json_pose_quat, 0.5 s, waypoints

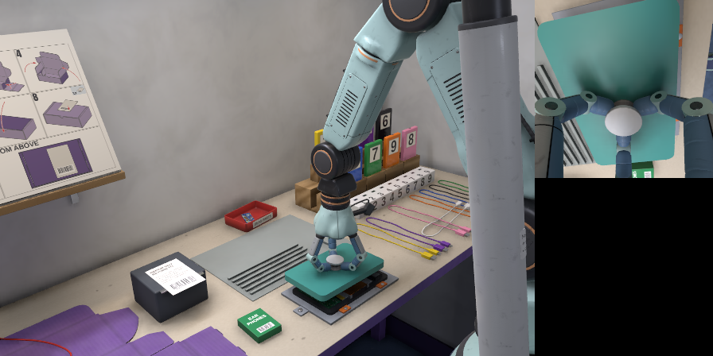R 336 -7 848, 0 0 -100, -73 68 0, 26, tips 0 -21 132, 18 10 132, -18 10 132. Base. Camera -254 700 1426, 69 -62 -37, -68 -73 -5
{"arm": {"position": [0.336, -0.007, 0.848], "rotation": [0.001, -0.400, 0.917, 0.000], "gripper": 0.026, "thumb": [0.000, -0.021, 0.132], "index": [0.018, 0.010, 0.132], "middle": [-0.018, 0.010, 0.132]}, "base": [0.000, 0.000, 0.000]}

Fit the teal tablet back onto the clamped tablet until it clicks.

{"arm": {"position": [0.324, -0.011, 0.835], "rotation": [0.000, -0.410, 0.912, 0.001], "gripper": 0.011, "thumb": [0.000, -0.011, 0.125], "index": [0.004, 0.002, 0.121], "middle": [-0.004, 0.002, 0.121]}}
